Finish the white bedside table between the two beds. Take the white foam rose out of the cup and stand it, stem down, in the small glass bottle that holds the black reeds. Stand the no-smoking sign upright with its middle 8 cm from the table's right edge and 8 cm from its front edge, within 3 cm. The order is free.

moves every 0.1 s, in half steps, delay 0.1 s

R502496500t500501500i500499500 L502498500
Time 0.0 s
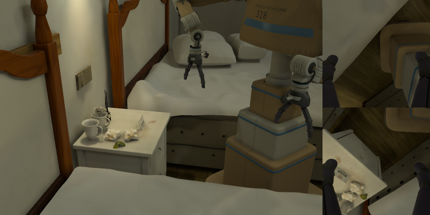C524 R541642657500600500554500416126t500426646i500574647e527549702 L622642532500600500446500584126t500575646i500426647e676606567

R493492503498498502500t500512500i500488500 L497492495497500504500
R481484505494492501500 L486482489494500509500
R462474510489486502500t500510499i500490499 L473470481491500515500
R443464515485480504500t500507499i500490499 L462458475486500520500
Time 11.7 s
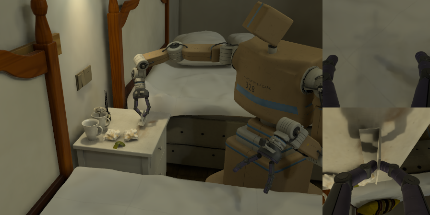C524 R473696670510585448597480485000t500495646i500510646e519616704 L581682504438567459445500584126t500575646i500426647e664685552

hold
R509496510
R519496521498502498500
R530496541
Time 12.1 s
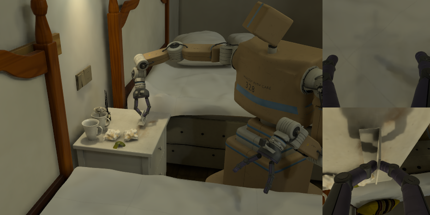C524 R473696672510585448597480485000t500495646i500510646e520616705 L581682504438567460445500584126t500575646i500426647e664685552

R539498557499502496500 L502498500
R547496571499504496500
R552496576499504496500
R549498571501504496500
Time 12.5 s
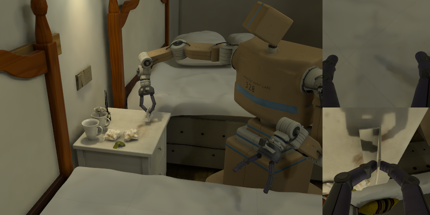C524 R481696685510584447596477482000t500495646i500510646e525615715 L581682504438567459445500584126t500575646i500426647e665685551

R542502562501504496500
R531508544
R520514528500500498500
R510518512
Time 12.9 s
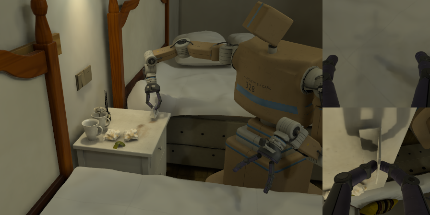C524 R489697696511584447595475480000t500495646i500510646e531615723 L581682504438567459445500584126t500575646i500426647e664685552

R508520503
R504514501500500500500
hold
hold
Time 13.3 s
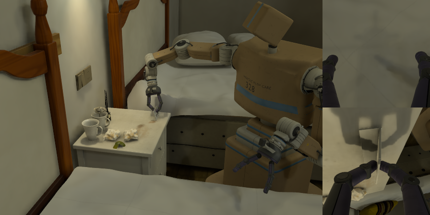C524 R489701697512584447595474481000t500495646i500510646e531617723 L581682504438567460445500584126t500575646i500426647e664685551

hold
hold
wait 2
R500496500
hold
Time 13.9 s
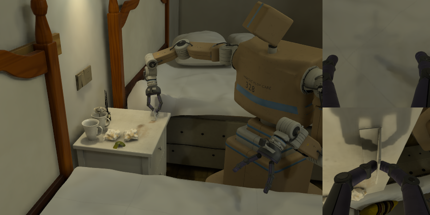C524 R489701697512584447595475481000t500495646i500510646e531617723 L581682504438567459445500584126t500575646i500426647e664685551

hold
hold
Rt500505497i500491496
R502494500t500501499i500498499
R502492502t500498500i500502500
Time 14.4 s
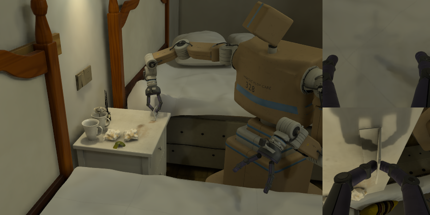C524 R489701697512584447595475481000t500495646i500510646e531617722 L581682504438567459445500584126t500575646i500426647e664685551

R502490502t500497500i500504500
R501480508t500492500i500506500
R498470514500502500500t500479500i500518500
R488456512500506502500t500470500i500528500
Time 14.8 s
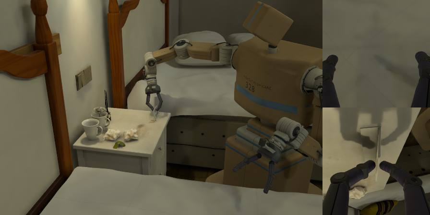C524 R489699699511584447595475480010t500488646i500515647e530616722 L581682504438567459445500584126t500575646i500426647e664685551

R479446507502512502500t500465500i500535500
R468452484501522504500t500475500i500525500
R462466463503532507500t500486499
R455470452503536509500
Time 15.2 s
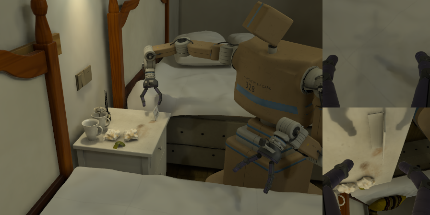C524 R483690698503584446592477469081t500451647i500549647e531613723 L581682504438567459445500584126t500575646i500426647e664685551

R452470447502538511500
R450472447502538511500
R450472445502538511500
R452470445500538510500
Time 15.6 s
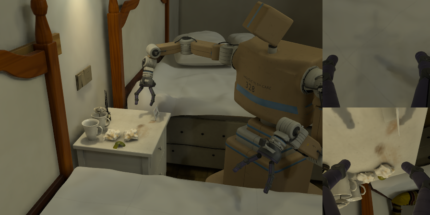C524 R472685688484585451582484445086t500448646i500551647e537613729 L581682504438567459445500584126t500575646i500426647e664685551

R452472445500538510500
R452472447502538511500
R452472447502538511500
R452472445502538511500e471488469 Le496500497
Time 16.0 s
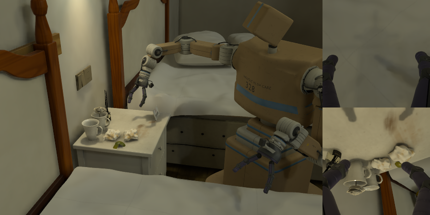C524 R461680677466584459565490425087t500448646i500551647e535612728 L581682504438567459445500584126t500575646i500426647e664685551

R452472445503538509500
R452472449503536509500
R452476449503536509500
R449476453502536511500
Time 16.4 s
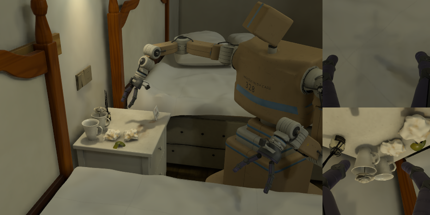C524 R450675666452583471544494410087t500448646i500551647e528610720 L581682504438567459445500584126t500575646i500426647e664685551

R446478458502538511500
R443482468504538511500
R440486474505536509500
R440490482503534509500
